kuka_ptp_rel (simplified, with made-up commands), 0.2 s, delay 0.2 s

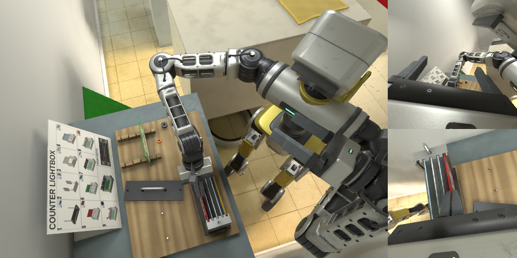R joints 86 52 -97 118 -102 47 9, 444 -85 999, 30 51 -81, 86 -50 0, 2. L joints 73 2 0 119 92 -92 160, 298 18 1430, 0 -100 -6, -84 3 -53, 110. Torso joints 471. Base. Camera 576 43 1845, -31 -34 -89, -69 72 -3

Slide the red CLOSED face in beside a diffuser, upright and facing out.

R: PTP_REL {A1 -0.06, A2 0.13, A3 -0.06, A4 0.10, A5 -0.16, A6 -0.04, A7 -0.02}
R: GRIP(11.8)
